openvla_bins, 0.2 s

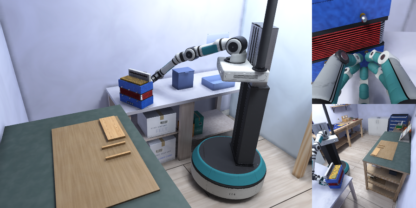R -153 -123 2031, -73 58 -35, -5 47 88, 16, tips 0 -16 147, 17 -6 148, 10 13 147, -9 13 146, -15 -5 146. Base. Camera 1510, -1 -90 -44

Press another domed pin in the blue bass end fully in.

130 106 120 119 118 136 26 128 128 128 127 129 127 128 128 128 128 128 128 128 128 128 128 128 128
